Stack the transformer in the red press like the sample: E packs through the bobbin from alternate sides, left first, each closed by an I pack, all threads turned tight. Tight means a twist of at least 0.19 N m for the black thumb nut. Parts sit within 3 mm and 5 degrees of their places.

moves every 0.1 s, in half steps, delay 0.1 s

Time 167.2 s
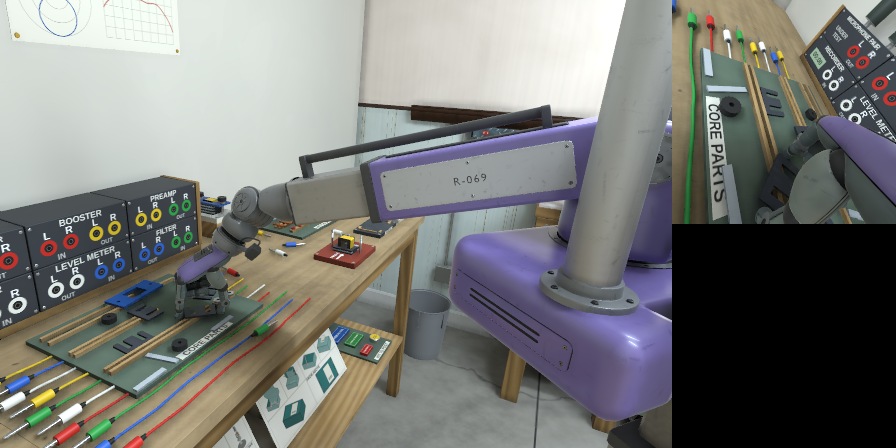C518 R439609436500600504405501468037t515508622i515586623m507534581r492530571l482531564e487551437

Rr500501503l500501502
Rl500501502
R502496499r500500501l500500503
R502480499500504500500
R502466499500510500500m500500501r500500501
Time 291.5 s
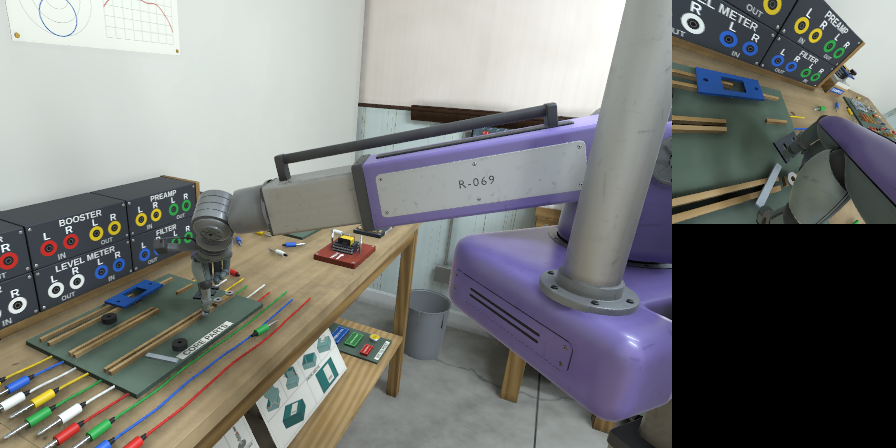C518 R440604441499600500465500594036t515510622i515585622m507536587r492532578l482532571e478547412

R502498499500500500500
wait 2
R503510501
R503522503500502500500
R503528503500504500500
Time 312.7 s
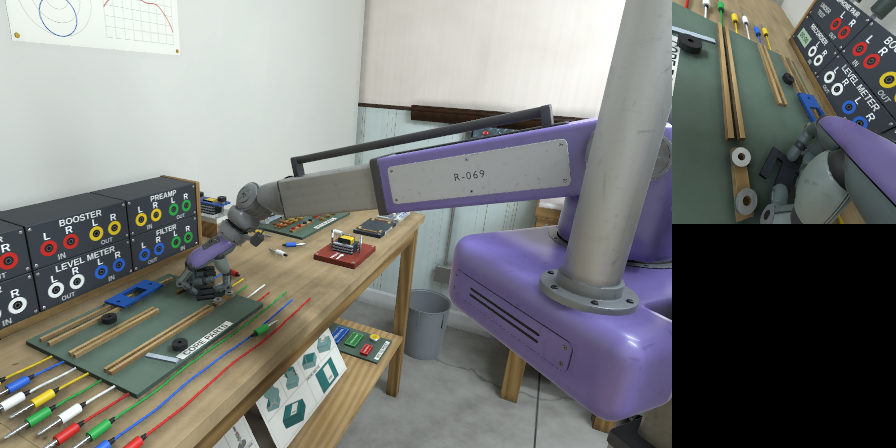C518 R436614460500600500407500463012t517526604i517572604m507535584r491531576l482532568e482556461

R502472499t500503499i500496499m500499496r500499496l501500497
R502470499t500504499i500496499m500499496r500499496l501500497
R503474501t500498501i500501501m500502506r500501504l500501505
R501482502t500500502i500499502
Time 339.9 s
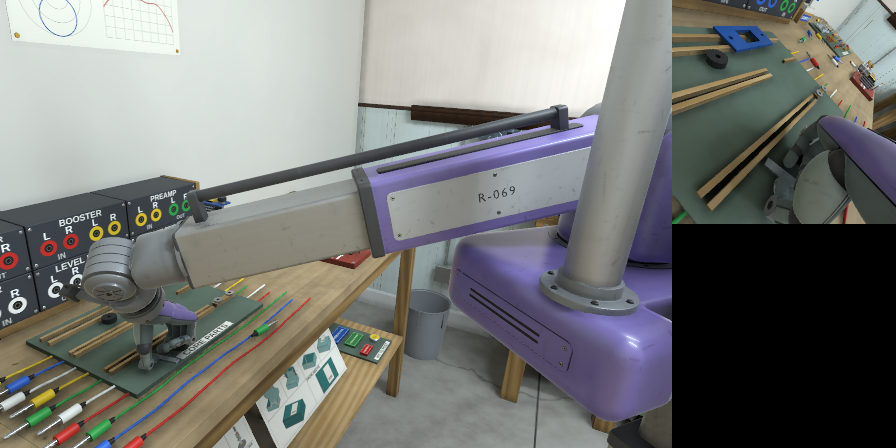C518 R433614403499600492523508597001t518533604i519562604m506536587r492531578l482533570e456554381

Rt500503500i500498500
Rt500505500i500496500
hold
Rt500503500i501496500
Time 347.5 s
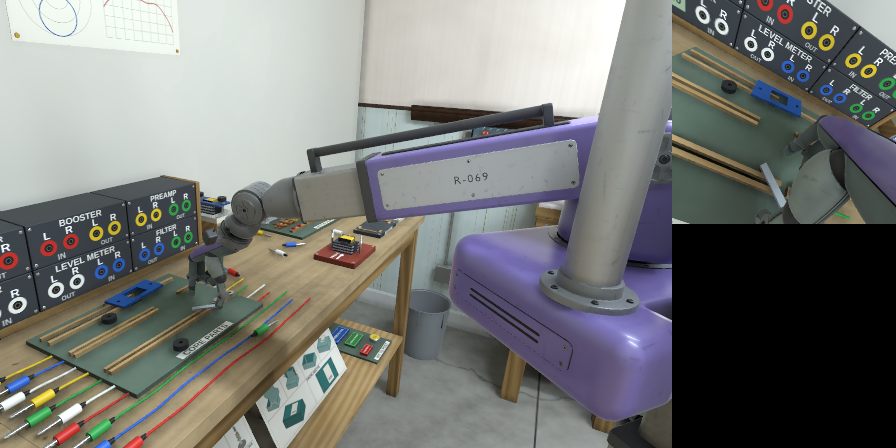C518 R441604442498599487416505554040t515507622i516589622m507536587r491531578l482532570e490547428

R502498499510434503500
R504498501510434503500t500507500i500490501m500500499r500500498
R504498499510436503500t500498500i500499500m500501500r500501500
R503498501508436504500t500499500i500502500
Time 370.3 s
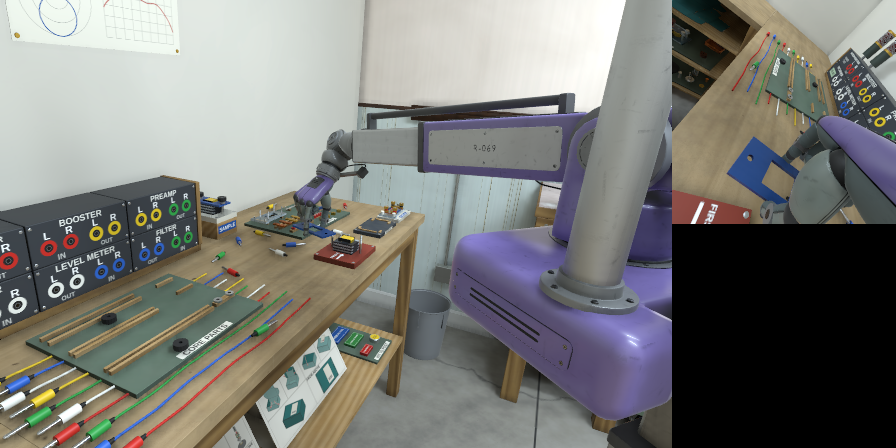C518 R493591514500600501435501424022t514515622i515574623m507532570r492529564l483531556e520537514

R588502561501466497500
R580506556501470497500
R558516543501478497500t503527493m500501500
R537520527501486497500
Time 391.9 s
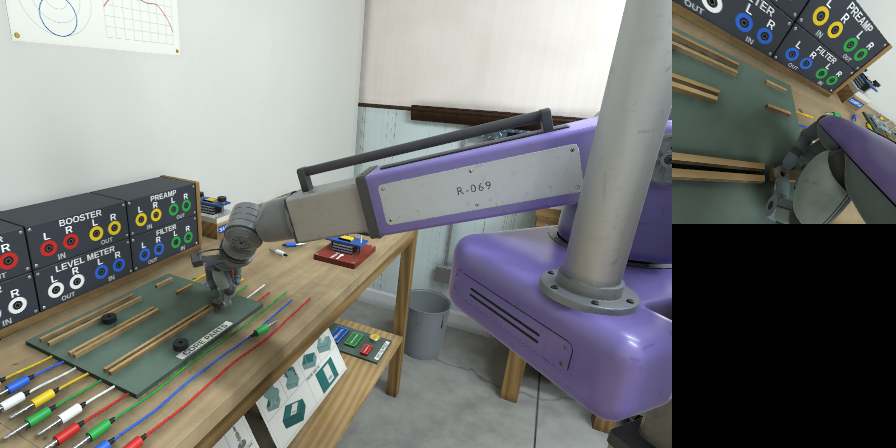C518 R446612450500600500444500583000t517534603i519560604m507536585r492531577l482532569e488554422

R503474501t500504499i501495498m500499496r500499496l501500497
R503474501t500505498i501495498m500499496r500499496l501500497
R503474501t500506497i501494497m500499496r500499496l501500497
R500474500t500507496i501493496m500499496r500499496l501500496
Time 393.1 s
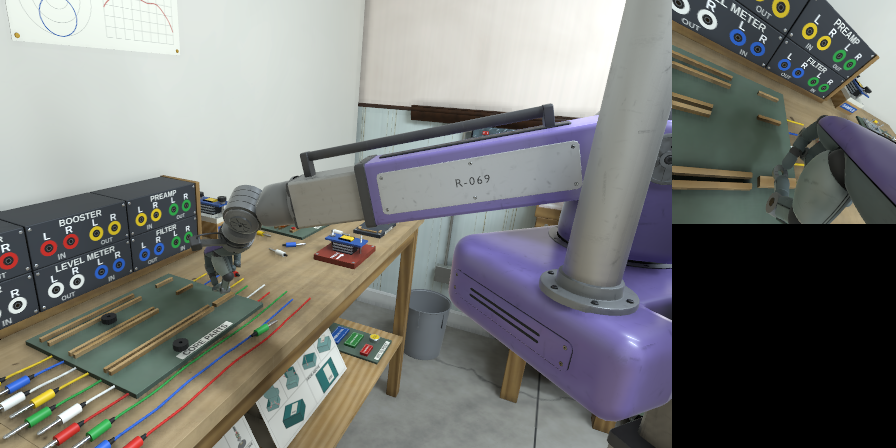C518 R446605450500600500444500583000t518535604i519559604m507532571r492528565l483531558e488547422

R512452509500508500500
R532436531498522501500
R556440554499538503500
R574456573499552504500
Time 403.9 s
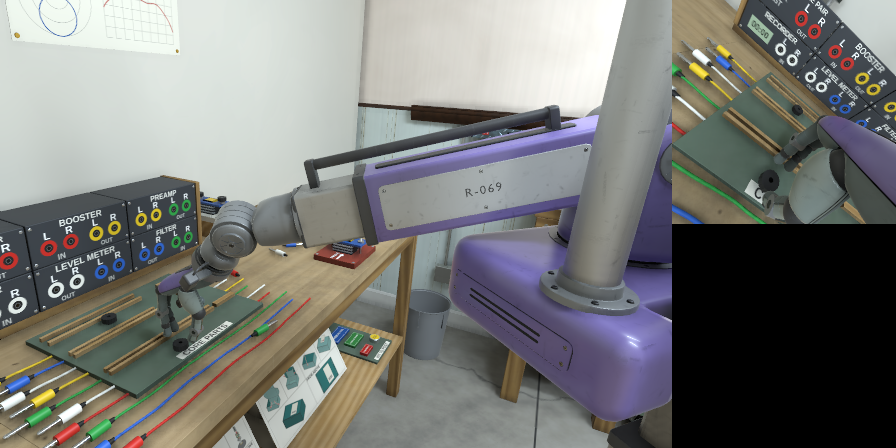C518 R440604410500600500410500544032t516524622i524571623m506572623r491532578l482532571e491546399

hold
R500510500
R500520500
R500526500
R500522500
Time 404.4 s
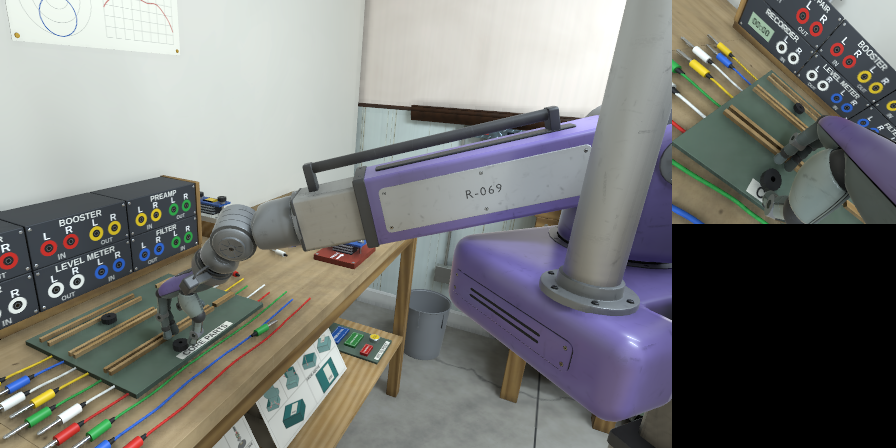C518 R440606410500600500410500544032t516524622i524571623m506572623r491532578l482532571e491548399

R500514500
hold
hold
Rt499503500i500496500m500497500
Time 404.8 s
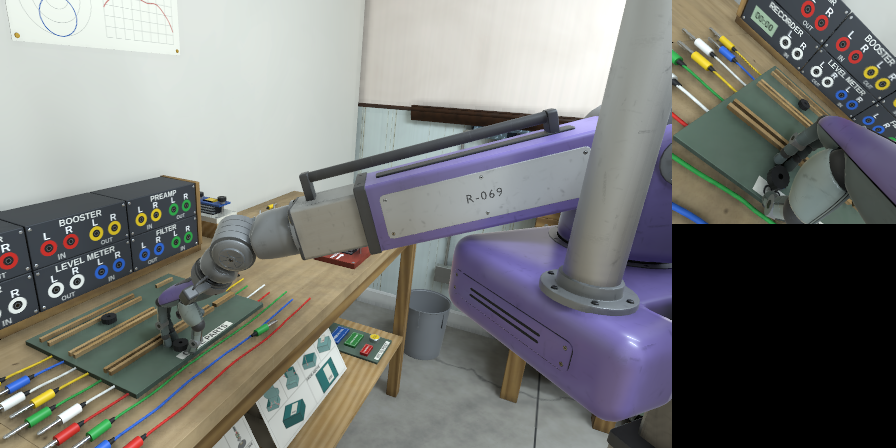C518 R439609410500600500410500544032t516524622i524571623m506572623r491532578l482532571e490551399

Rt499506500i500493500m500494500
Rt500506500i500492500m500494500
Rt500506500i500493499m500494500
Rt500506500i500494499m500494500
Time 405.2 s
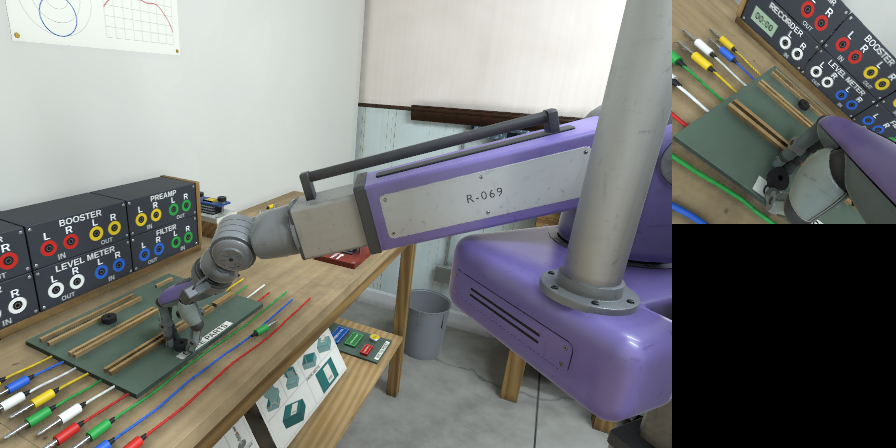C518 R439609410500600500410500544021t515528623i524564623m506566623r491532578l482532571e490551399

Rt500501499i500499500m500494500
Rt500506498i499499500m500497499l501501500
Rt501515495i498495499m499494497r500499497l501500498
Rt502519494i498492498m499493496r500499496l502499496
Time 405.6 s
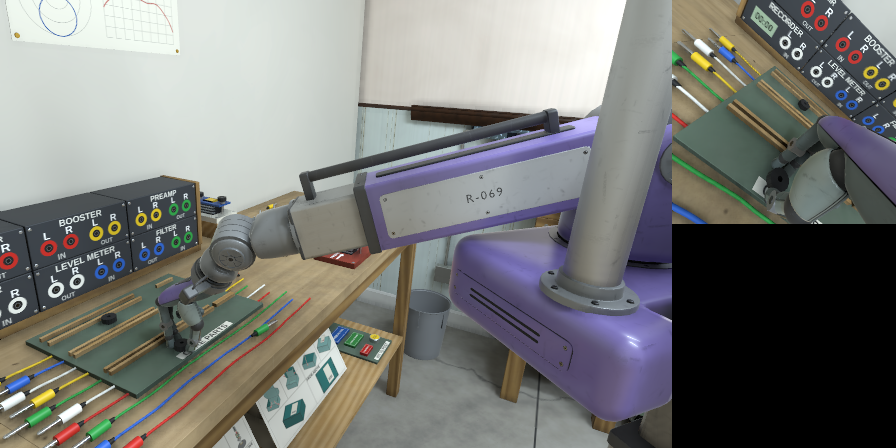C518 R439609410500600500410500544019t515528623i524563623m507563624r491532578l482532570e490551399

Rt502517494r500499496
R502496499i499491498m500492497r500499496l502499496
R502482499r500499496l502499496
R503468501t501516495r500499496l501499496
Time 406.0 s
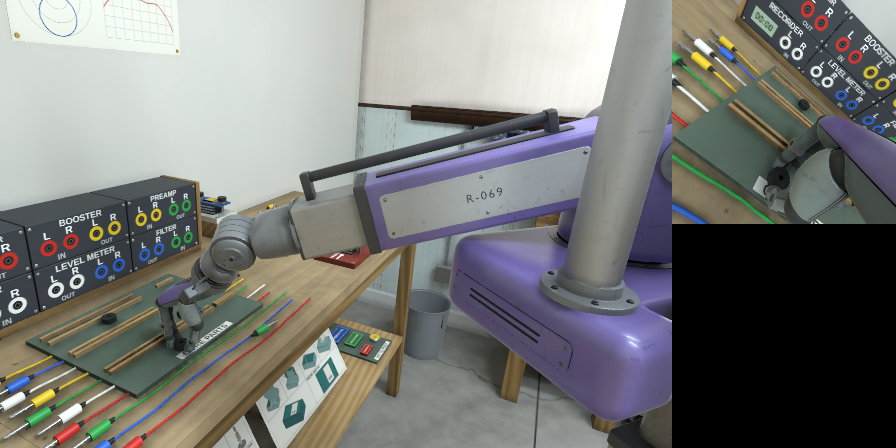C518 R439609410500600500410500544017t515531622i524563623m506563623r492531574l483531565e490551399

R503460501r500499496l501499496
R501464502r500499496
R500476500t502518494m500491496r500499496l501500498
Rr500499496l500501498
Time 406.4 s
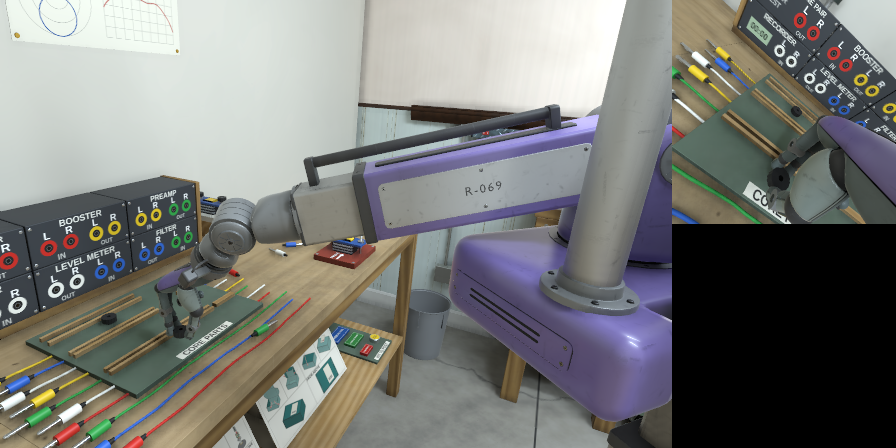C518 R439602410500600500410500544017t514530622i524561623m506562623r492529570l484529560e491546399

Rr500499496
Rt503519494r500500496l500501499
Rr500500496l500501499
R503486503500498500500
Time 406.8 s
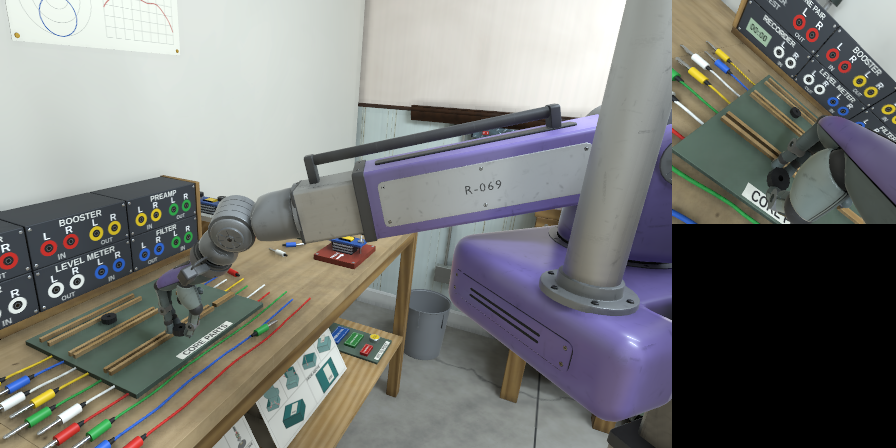C518 R439602410500600500410500544017t515530622i524561623m506562623r492529566l483530558e490545399

R505466509500496500500
R515450529500488500500
R529450557500476500500
R543462584500464500500
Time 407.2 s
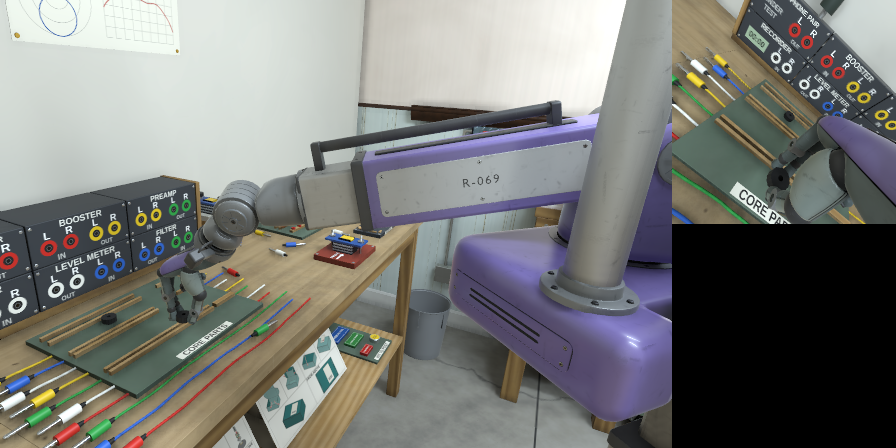C518 R441595413500600500408500539017t515530622i524561623m506562623r492528564l483531557e492540401

R549478599500458500500t502521492i498490497m500490496l501500500
R551490605500454500500t502523491i498489497
R551496605500454500500
R550500603500454500500m499489495
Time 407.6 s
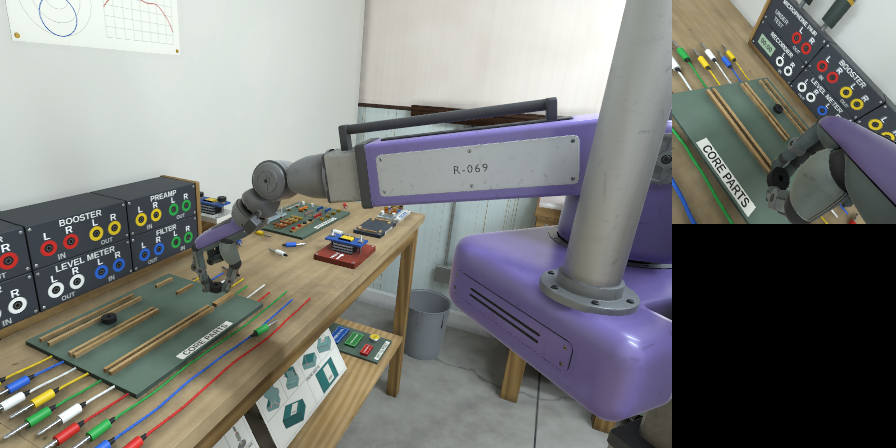C518 R451591432501600500401501511016t514530622i524562623m507562623r492528564l483531556e501536421

R550500603500454500500
R550498603502454499500
R553498604502452499500
R552498602502452499500
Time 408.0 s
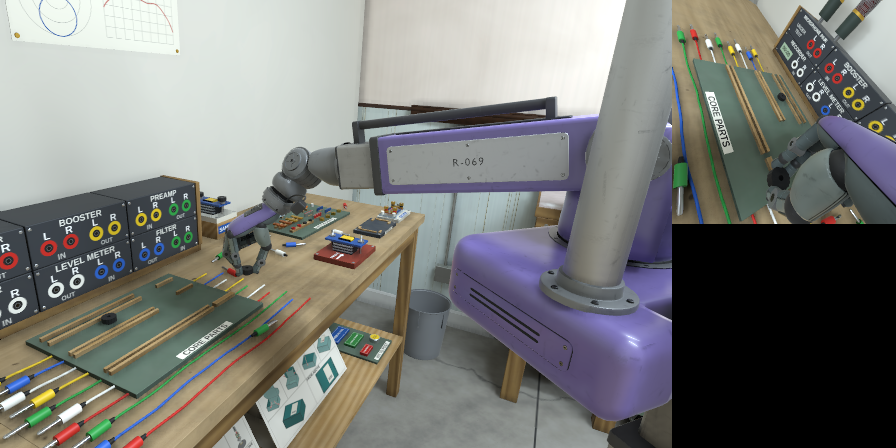C518 R461591452500600500402500480016t514530622i524562623m506562623r492528564l483531556e508536445

R550500603502454499500
R550500603502454499500
R550500603501454497500
R553498604501454497500
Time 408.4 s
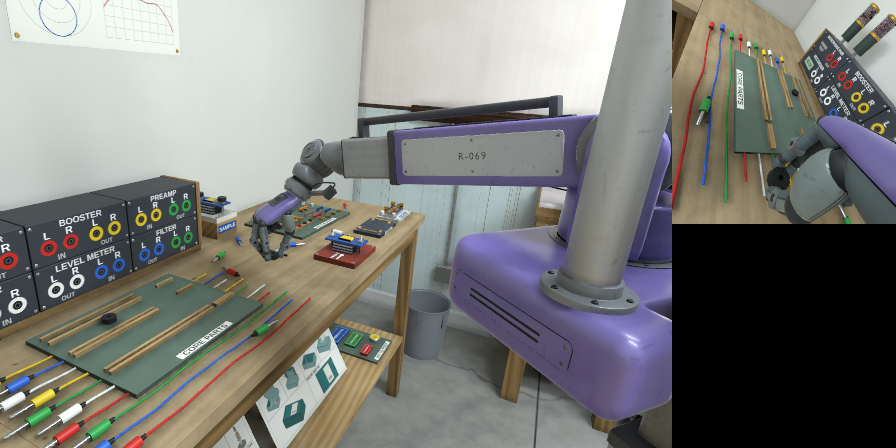C518 R472591472500600501413500450016t514530622i524562623m506562623r492528564l483531556e512537469

R553498604501454497500
R553498604501454497500
R550500603501454497500
R550500601501454497500
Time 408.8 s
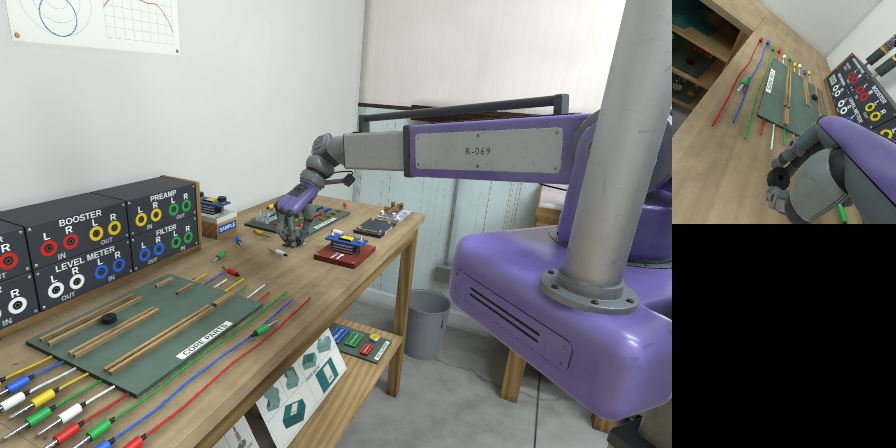C518 R482591493500600501433501426016t514530622i524562623m506562623r492528564l483531556e514537493

R550500603501454497500
R552500602501454497500
R552500602502454499500t504522492
R550500601502456499500
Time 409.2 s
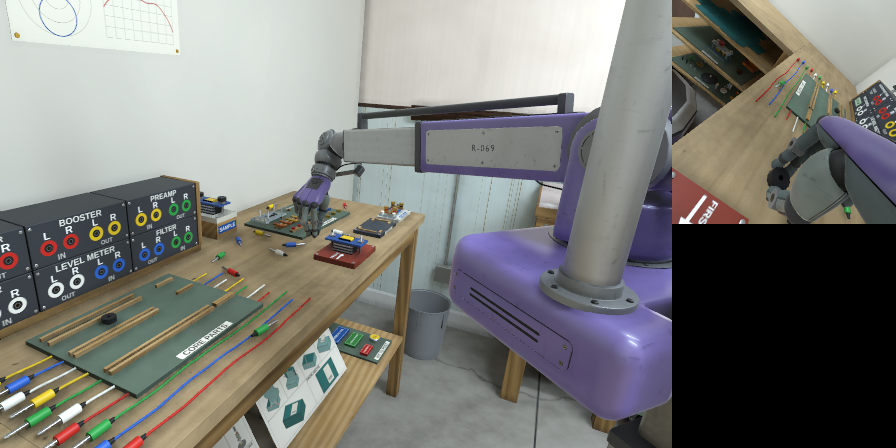C518 R493592513499600501459500409016t514530622i524562623m506562623r492528564l483531556e515537516

R548500595503458497500
R540504579503464497500
R530506559501472497500
R517508536501482497500
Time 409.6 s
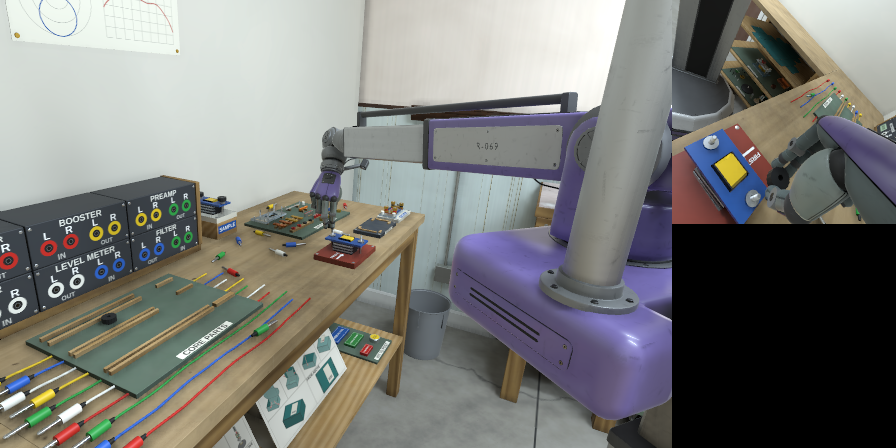C518 R502592530499600501484501401016t516530622i524562623m506562623r492528564l483531556e515538535

hold
hold
hold
R502498499
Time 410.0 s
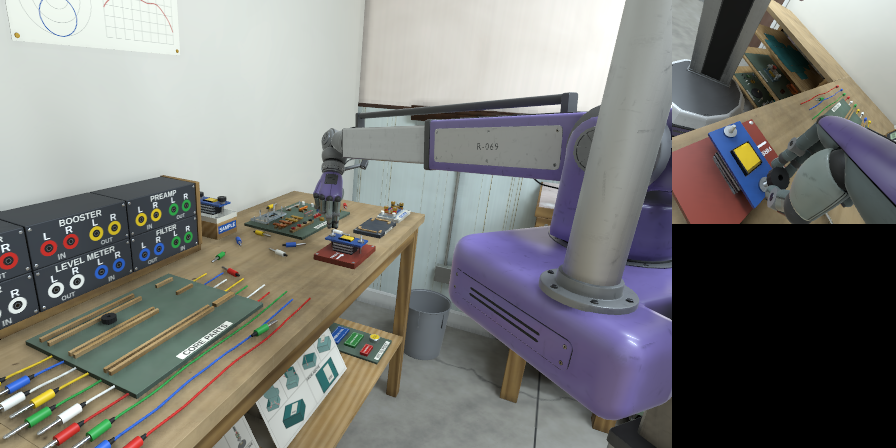C518 R503593533500600501490501401016t516530622i524562623m506562623r492528564l483531556e515539539

hold
Rt501522492i498488497m500490496
R503496497
hold
hold
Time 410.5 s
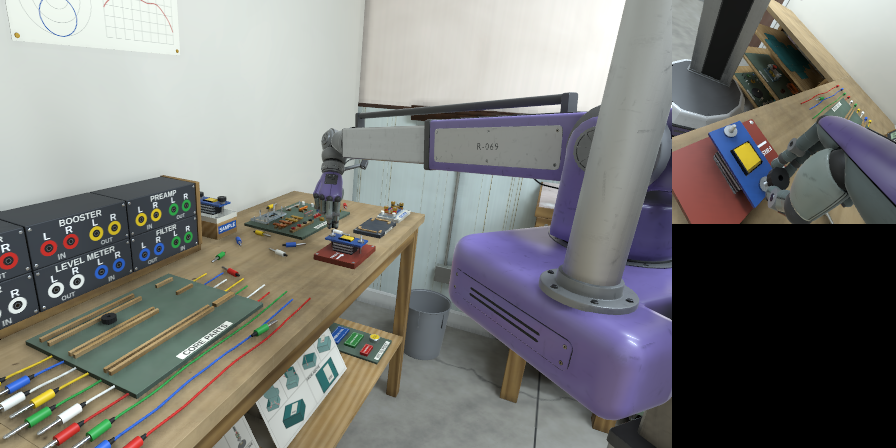C518 R503593534500600501490501401016t514530622i524561623m506562623r492528564l483531556e515539539

hold
R502500499
R503504497t505523491
R503506497
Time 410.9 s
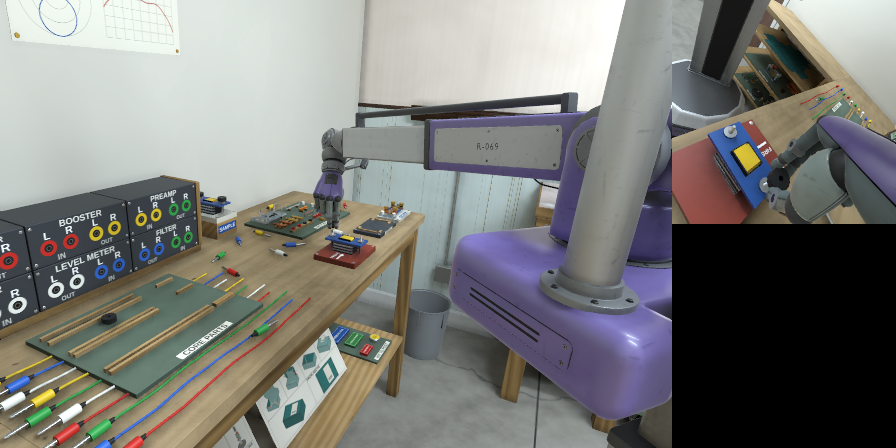C518 R503593533500600501490501401016t513530622i524561622m507562623r492528564l483531556e515539539

R501506497503500501500
R502504499
R502504499
R502504499
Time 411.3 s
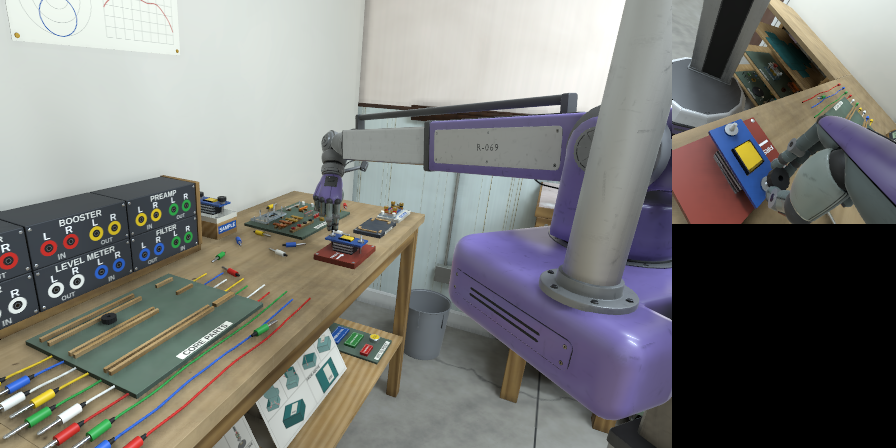C518 R503595533500600502490502401016t514530622i524561623m507562623r492528564l483531556e515540538

R502504499
R504506499
R504508499
R502510499
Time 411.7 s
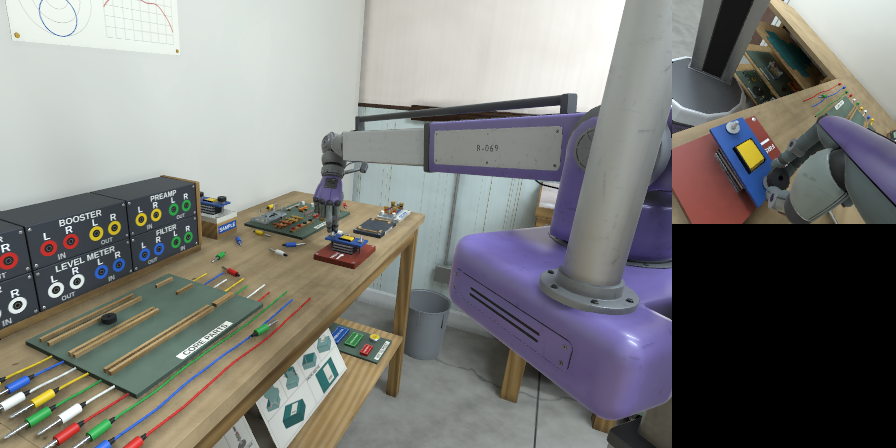C518 R503596533500600503490502401016t514530622i524561623m507562623r492528564l483531556e515541538

R502508499
hold
hold
R502500499496522499500t504522492
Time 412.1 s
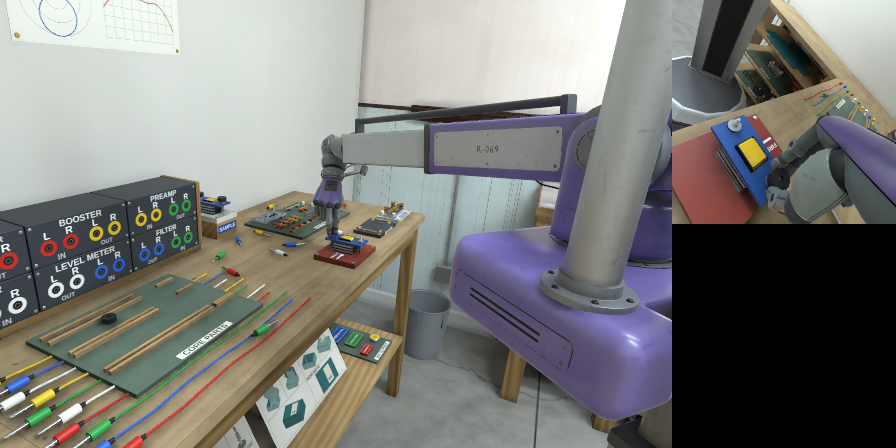C518 R503598533500600503490502401016t514530622i524561623m507562623r492528564l483531556e515543538

R502500499496550499500
R502500499496582501500t504520493i497491498m499490496
R502500499498606501500m499491496
R502500499498620501500t504519493
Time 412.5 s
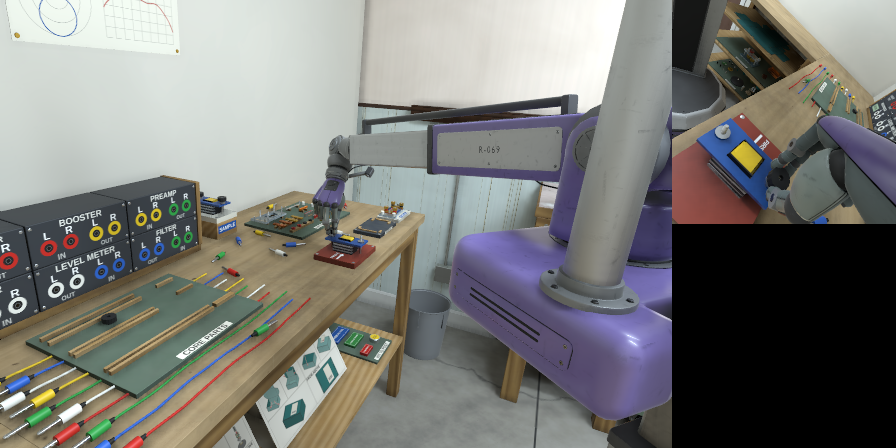C518 R503598533500600501462501407016t514530622i524561623m506562623r492528564l483531556e521543538

R502500499501622502500
R502500499501622502500m500492497
R502500499501624502500
R503500501501622502500
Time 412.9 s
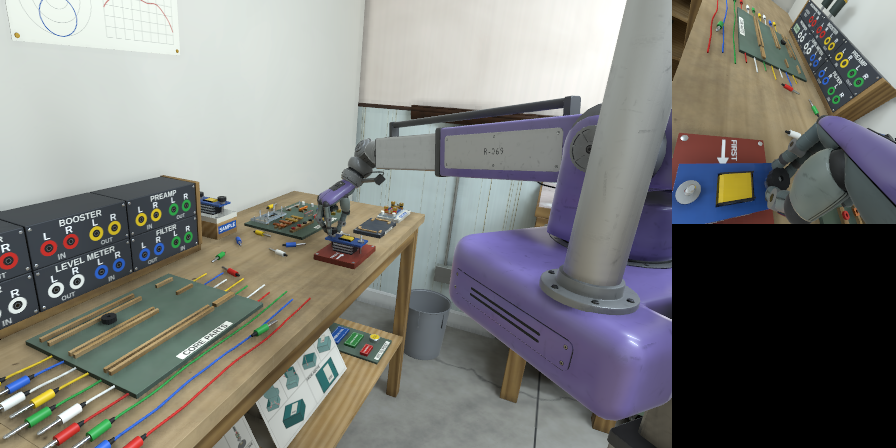C518 R503598533501600500407501464016t515530622i523561623m506562623r492528564l483531556e537543524

R502500499503622501500
R502500499502620499500
R502500499502616499500t503518494i499491498
R503500501503612501500
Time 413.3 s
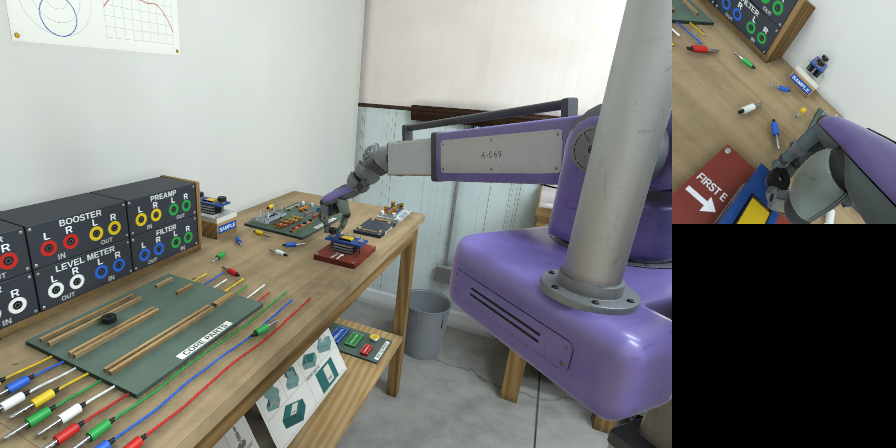C518 R503598533501600499410501544016t515530622i523561623m506562623r492528564l483531556e540542503

R502500499503610501500
R502500499503608501500
R502502499502610499500
R502502499502612499500
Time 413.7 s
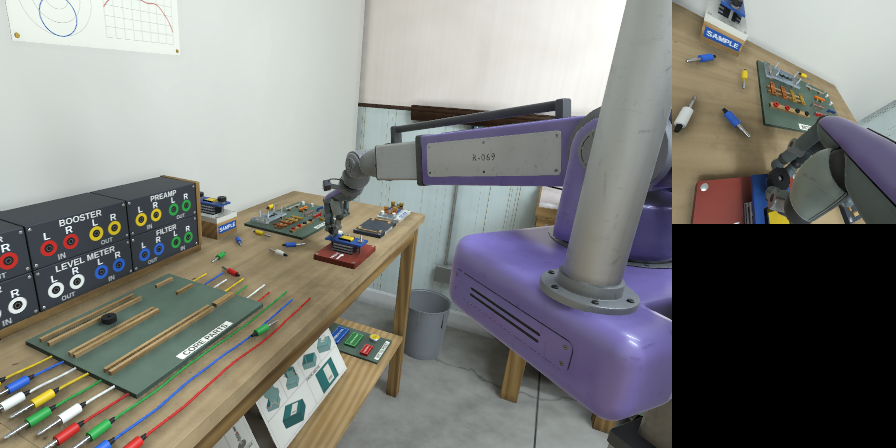C518 R503598534500600499464501593016t515530622i524561623m506562623r492528564l483531556e530542489

R503500501501618497500
R504500501501620497500
R502500499501622497500
R502502499501624497500
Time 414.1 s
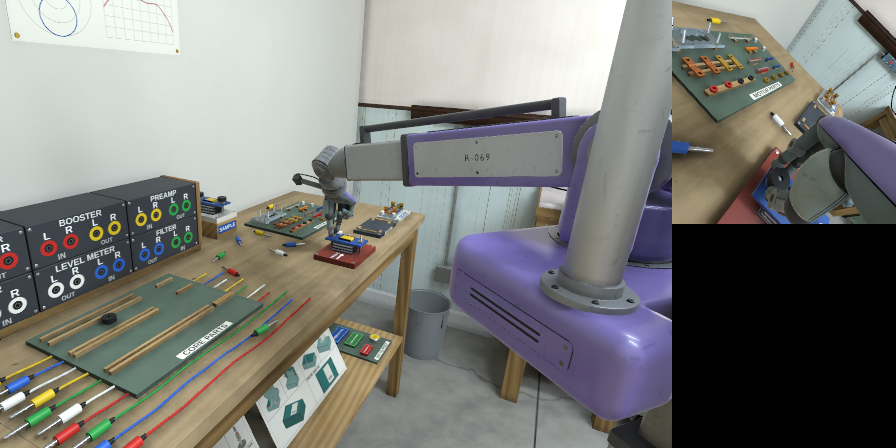C518 R503598534499600499539501592016t515530622i524561623m506562623r492528564l483531556e512542488

R504502499499624498500
R504500499499624498500
R504500499497624499500
R502500499497612499500t501510497i499495499m500496498
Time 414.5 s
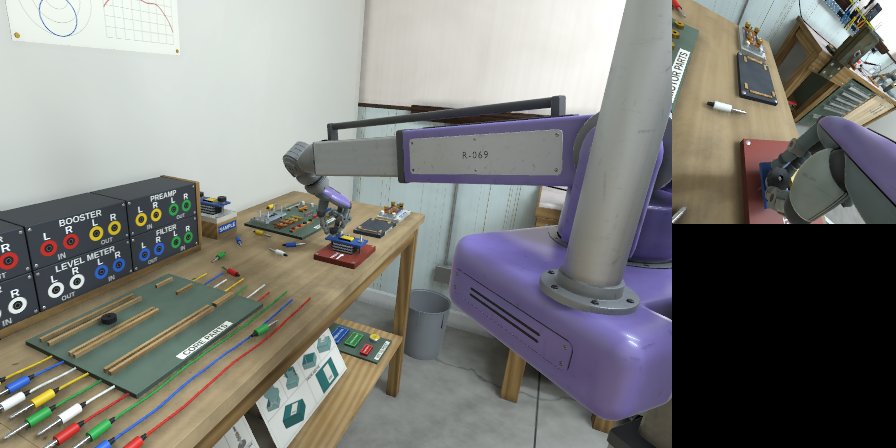C518 R503598534499600501594500533016t515530622i524561623m506562623r492528564l483531556e496543502

R502500499497590499500t500501500i500499500m500499500r500500499
R502500499499550498500t500499500i500501500m500501500r500500499
R499500498500500500500r499500500
R497502499500450500500t501500499i500501500m500501499r499500500
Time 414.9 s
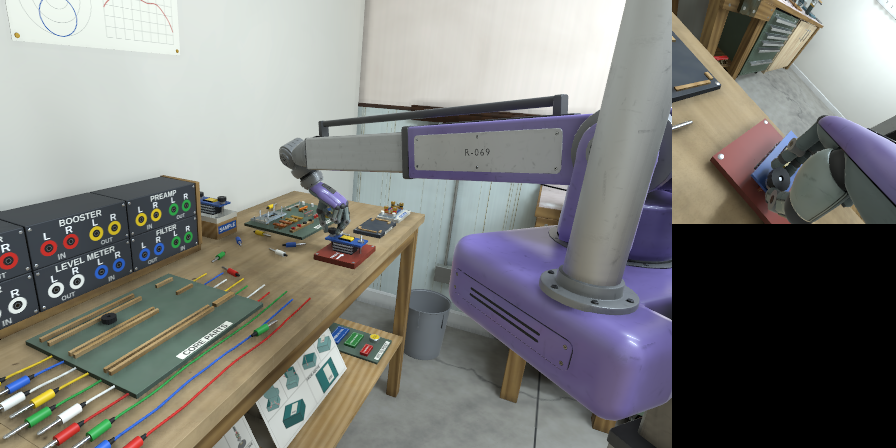C518 R503598534500600500596500474019t514528623i524562623m506563623r492528564l483531556e491543518

R499500498498410501500t501499500i500501500m500501500r500500499
R499498498500388500500t500496500i500504500m500504500r501500500
R501496497500380500500t500495500i499509500m500506500r500500504l500499505
R503496497503378501500t500497500m500505500r499502509l500500509
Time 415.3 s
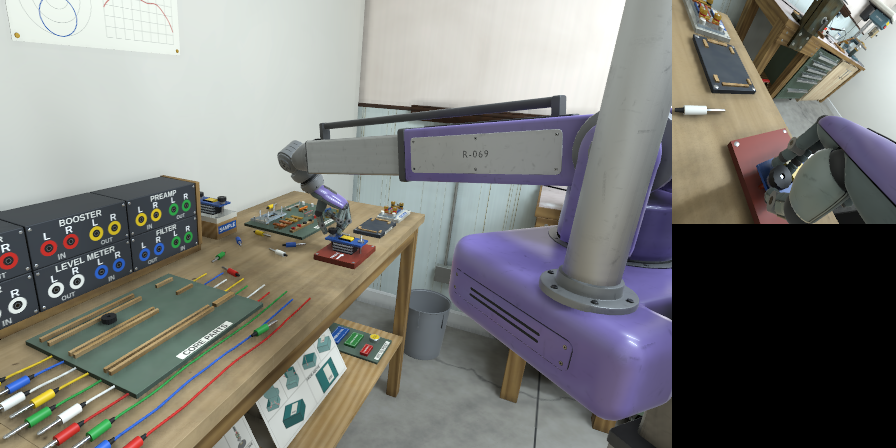C518 R503599534500600499597500523023t515527622i525565623m506566623r492528564l483531556e493544505

R505498496501376502500i499503500m500502500r499502508l500500506
R505498496501378502500t500501500i500499500r500501505l500502509
R503496497503378501500r500501503
R504496499503380503500r500501503
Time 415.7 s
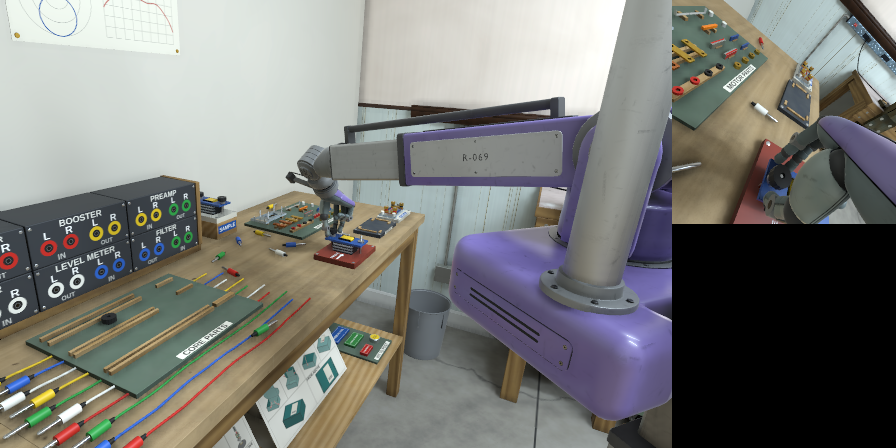C518 R503599533500600498549501587031t515524622i523571623m506570623r492530574l483531565e509543489

R506496498503384503500r499501503
R506496500501388502500l500501502
R505496502501392502500
R505496502501394504500
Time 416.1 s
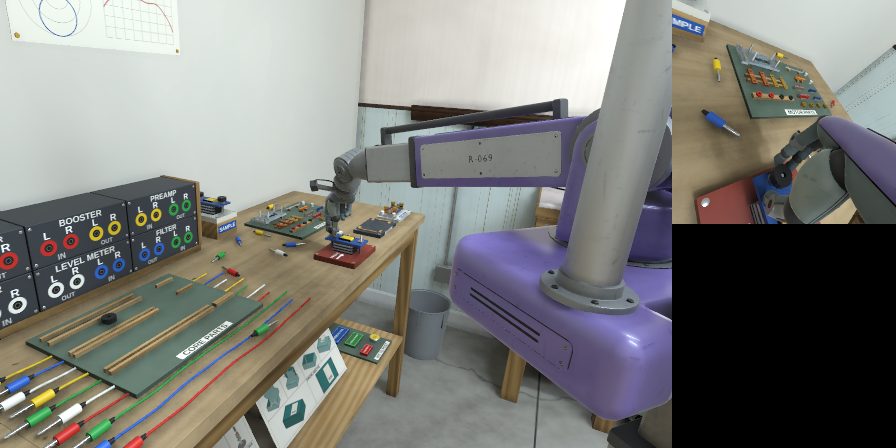C518 R503599533501600499472501596030t515525622i524570623m506570623r491531578l482532570e528542487

R505496502501390504500
R505498502499386503500
R503498503499382503500t500499500
R501498504499378503500
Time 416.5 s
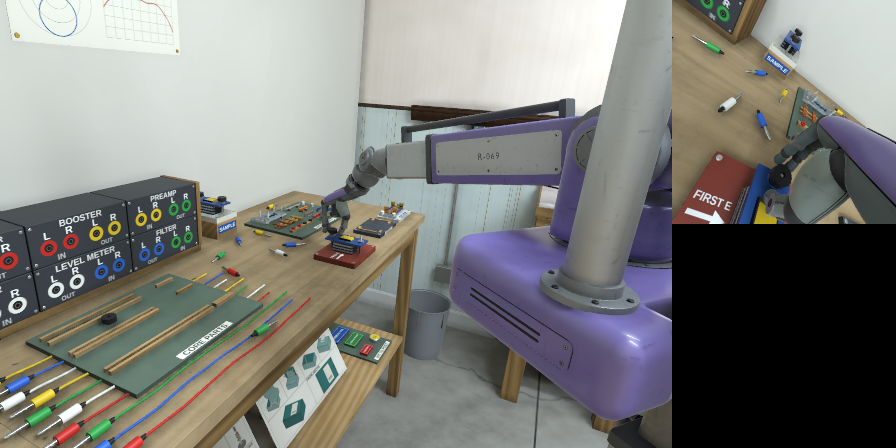C518 R503598533502600500415501552029t515526622i524570623m506570623r491531579l482532570e540542500

R501498502499378503500
R501498502499376503500
R501498502496378501500t499499500
R501498502496376501500t499500500i500498500m500499500
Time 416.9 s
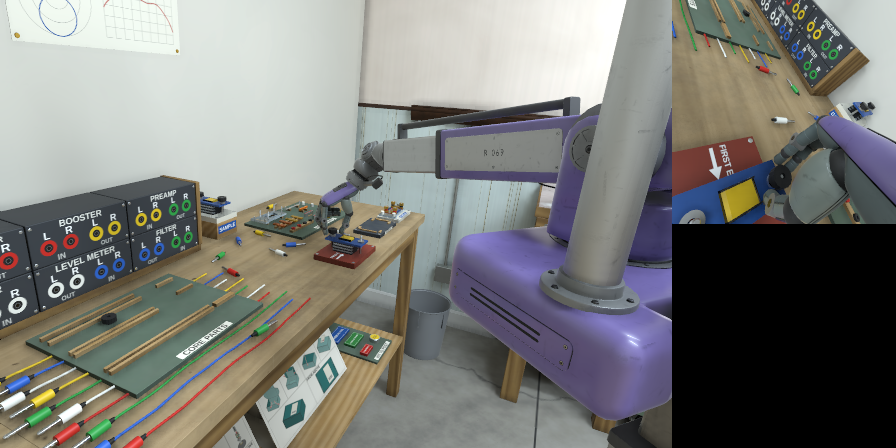C518 R503598533501600501404501473030t516525622i524570623m506570623r491531579l482532570e539543521

R501496502498378501500t500504500i500494500m500495500
R500496500498378501500t500505500i500494500
R500496500497396499500t500505500i500493499m500495500
R500496500497420499500t500504500i500498500m500495500
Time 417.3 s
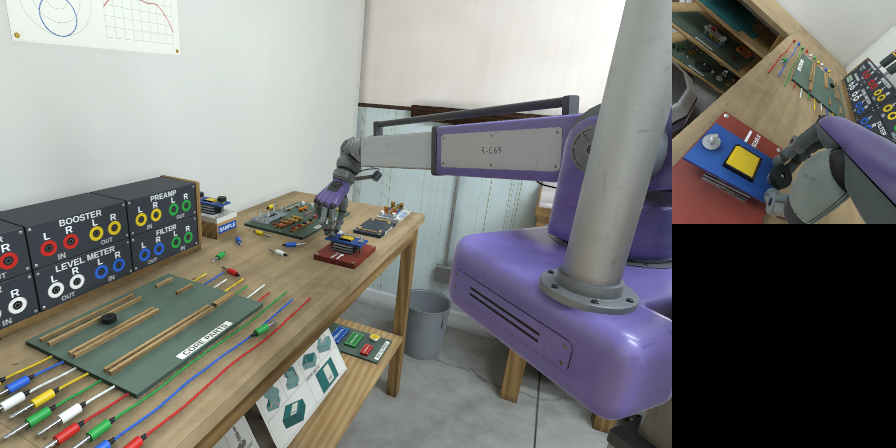C518 R503599534499600501454501411023t515528622i524566623m506567623r491531579l482532570e524544537

R503496501499454498500t500504500m500495500
R503496501499478498500t500502499i499497499m500499499
Rt500507498i499493499m500496498r500499497l501500499
Rt501512495i498490498m500492496r501499496l501499496
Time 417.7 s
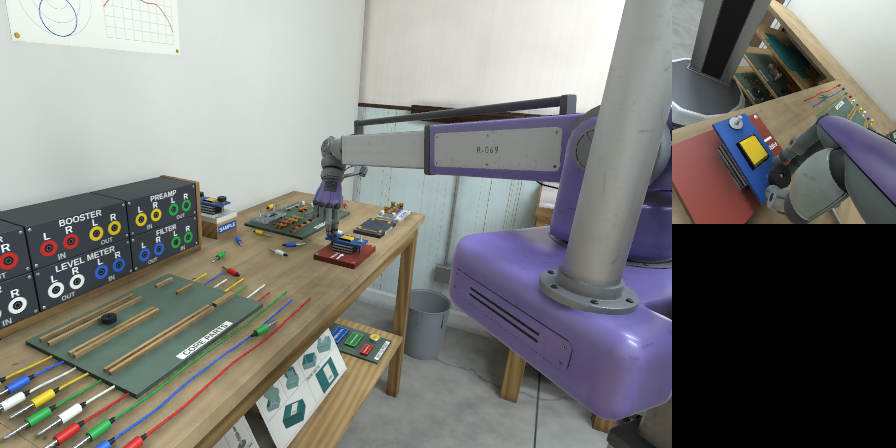C518 R503598534500600500491500400019t515531622i524566623m506565624r491531579l482532570e514544540

R504496499t501515494i498489497m500491496l502499496
R504496499500510500500t501514495r500499496l502499496
R504496499500530500500r500499496l501499496
R504496499500558500500i499490498r500499496l501499496
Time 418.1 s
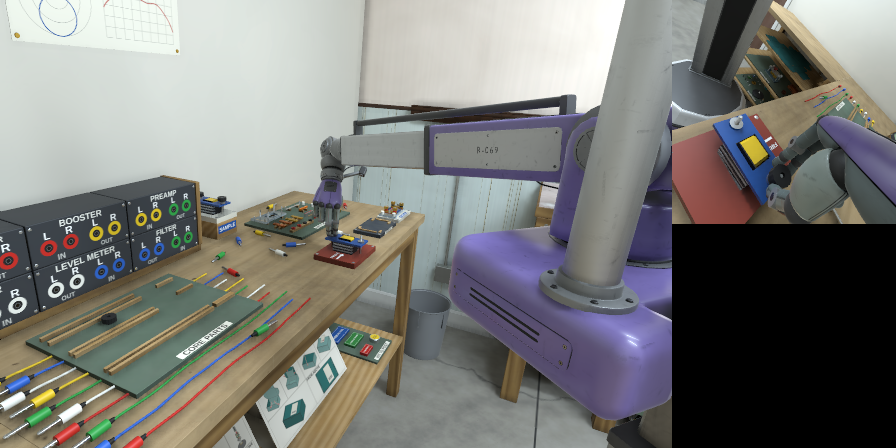C518 R503599534500600500490500401017t515532621i524564623m506564623r492530575l483531566e514544540

R504496501500588500500r500499496l501499496
R504496499501610502500r500499496l501500497
R504496499501620502500r500499496l500500498
R504496499501624502500r500499496l500500498
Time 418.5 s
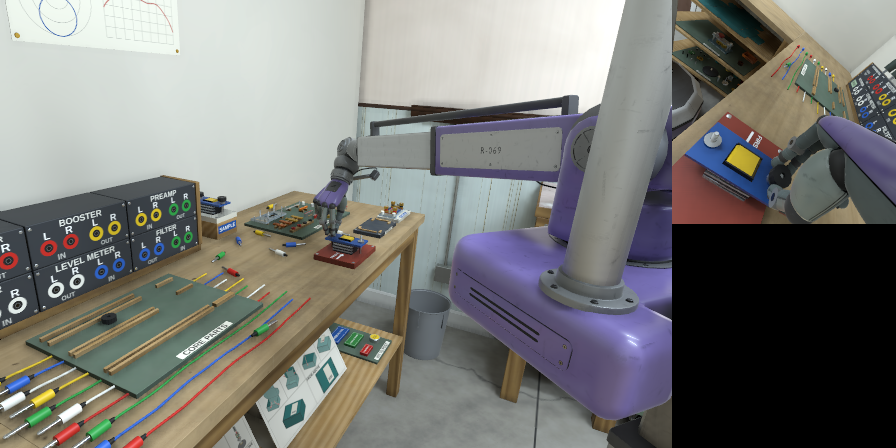C518 R503599534501600500441500419016t514532621i525564623m506564623r492529570l484530560e527544536

R504496499501624502500
R503496497503622501500t503514495r500500496l500501499
R503496497502624499500
R503496497502622499500
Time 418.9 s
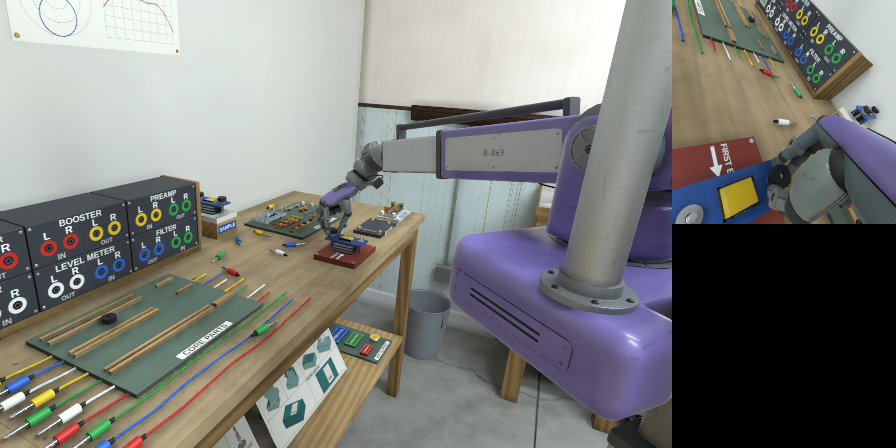C518 R503599534501600499401501489016t514532621i525564623m506564623r492528567l483530558e540543518

R503496497503620501500
R503496497503614501500r500500497l501500500
R503496497503612501500
R501498497502608499500
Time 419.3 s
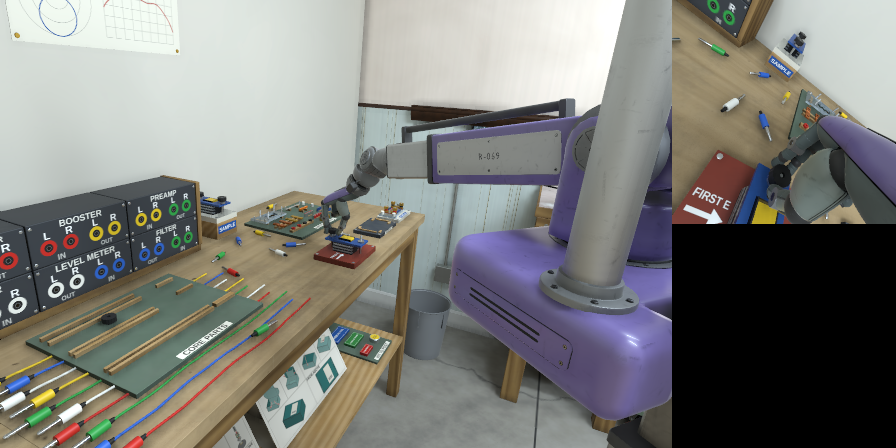C518 R503599533501600499423501564016t515532621i525564623m506564623r492528565l483531557e539543497

R501498497502608499500
R501496497502610499500
R499496498504614499500
R500498500501620497500
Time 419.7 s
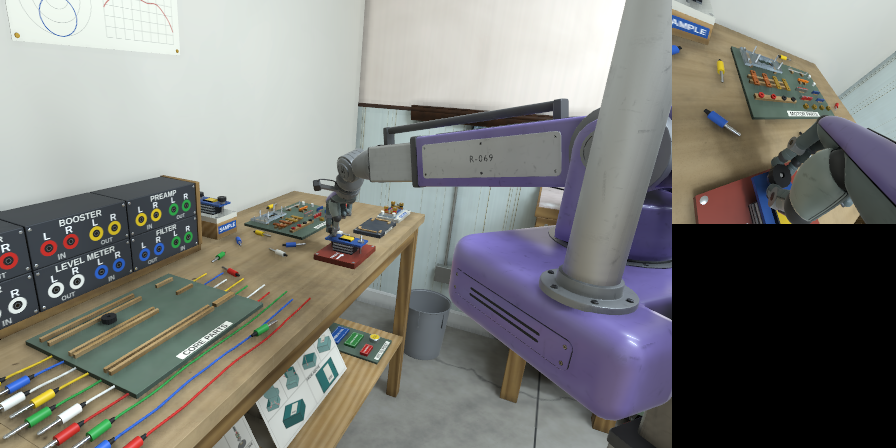C518 R503599533499600498486502599016t515532621i525564623m506564622r492528564l483531556e526543487

R500498500501622497500
R500496500501622497500
R500496500501622497500
R500498500499624498500
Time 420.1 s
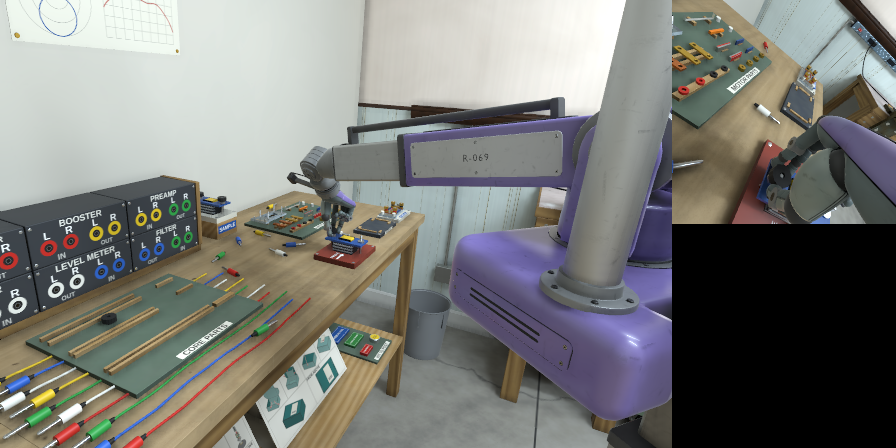C518 R503599533499600500562501578016t515532621i525564623m506563622r492528564l483531556e506543491

R501498502499624498500
R501498502497622499500t503513496i497491498m500493498
R501496502497604499500t501506498i499496499m500497499r500500499
R503496501497582499500t501500500i501500500m500500499r500500501l501500500
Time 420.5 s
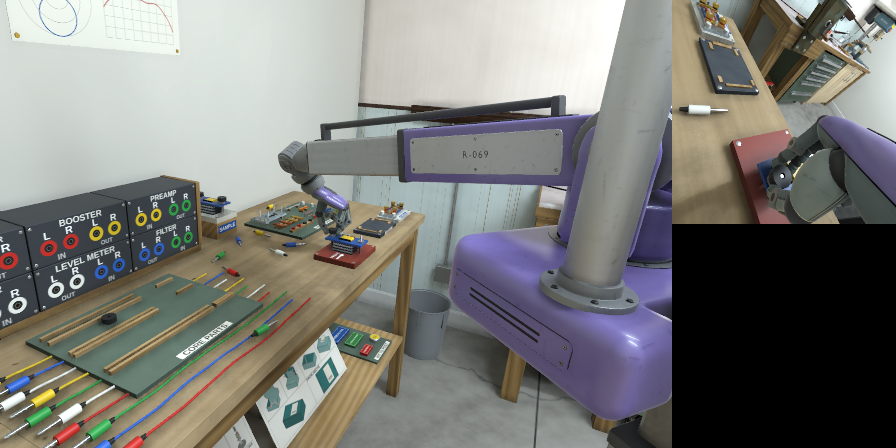C518 R503599533499600501600501507017t515532621i525563623m506564622r492528564l483531556e492544509

R502496499499536498500t500499500i501501500m500501500r499500500l499500500
R502496499500484500500i500501500r500500499l499500500
R501496497498434501500t501499500i499501500m500501500r500500499l500500501
R503496497498402501500t501498500i500502500m500501500l501500500
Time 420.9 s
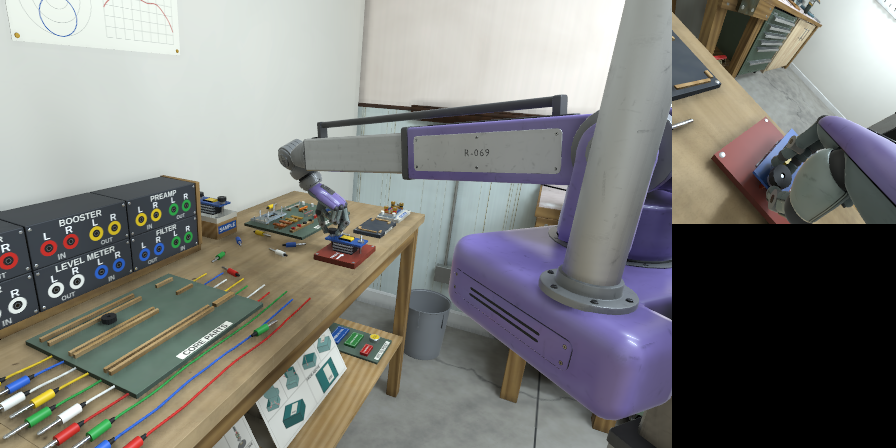C518 R502599534500600500598500479020t514530622i525565623m506566623r492528565l483531556e491544517

R503496497500386500500t500495500i500504500m500504499
R503496497503378501500t500497500
R503498497503378501500t500498500i500503500m500502500r500500503l500500502
R503498497503378501500i499502500r500500505l500500509
